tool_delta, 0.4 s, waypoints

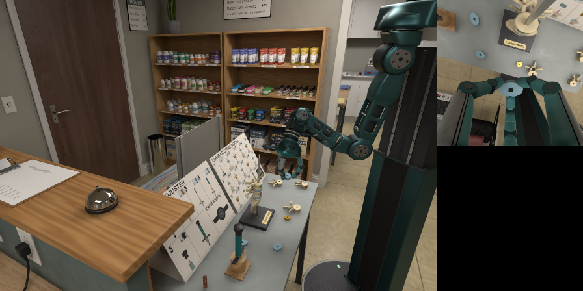R 267 521 954, -1 100 0, 66 1 75, 32, tips 0 -23 152, 21 12 152, -23 13 152. Base. Camera 780, -1 37 93, 100 3 0

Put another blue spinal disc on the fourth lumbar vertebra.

R557489417499500516485t500504499i493498498m508496497 B500500500
